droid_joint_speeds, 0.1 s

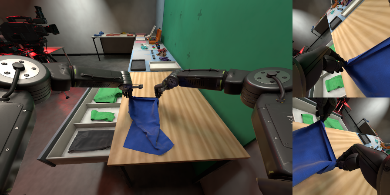R joints 106 31 -119 81 97 -36 18, 637 -110 267, -1 0 -100, 84 54 -1, 0, tips 13 39 104, 19 44 106, 3 41 107, -10 38 102, -23 40 92. L joints 112 17 -126 84 76 -52 81, 636 73 275, 0 0 -100, -100 -9 0, 0, tips 14 -45 102, 19 -50 108, 4 -31 99, -11 -38 103, -23 -40 92. Torso joints 634. Base. Head -3 40. Camera 140 -5 683, 76 -4 -65, -5 -100 0

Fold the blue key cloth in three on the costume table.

[-0.35, -0.25, 0.13, -0.62, 0.20, 0.01, -0.30, 0.99, 0.000, 0.000, 0.000, 0.000, 0.000, 0.000, 0.000, 0.000, 0.000, 0.000, 0.000, 0.000, 0.000, 0.000, 0.000, -0.46, -0.10, 0.24, -0.58, -0.12, 0.02, -0.32, 1.00, 0.000, 0.000, 0.000, 0.000, 0.000, 0.000, 0.000, 0.000, 0.000, 0.000, 0.000, 0.000, 0.000, 0.000, 0.000, -0.002, 0.000, 0.000, 0.00, 0.00, 0.00]
